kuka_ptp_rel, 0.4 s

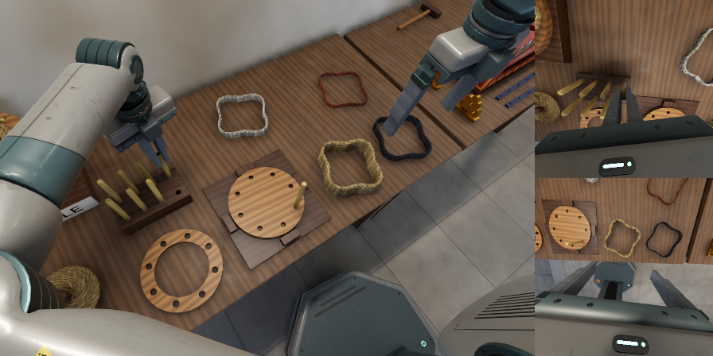R joints 107 25 -79 121 -68 98 -81, 438 -58 302, 0 0 -100, 0 -100 0, 128. L joints 104 51 -111 86 99 -81 53, 660 401 132, 0 0 -100, 34 -94 0, 11. Torso joints 668. Base. Camera 267 362 701, 39 -24 -89, -45 -89 5

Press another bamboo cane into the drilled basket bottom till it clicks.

R: PTP_REL {A1 0.07, A2 0.03, A3 0.06, A4 0.01, A5 0.09, A6 0.03, A7 0.01}
L: PTP_REL {A1 4.54, A2 -0.33, A3 -0.61, A4 -0.17, A5 2.61, A6 -3.20, A7 -0.32}
L: GRIP(0.0)
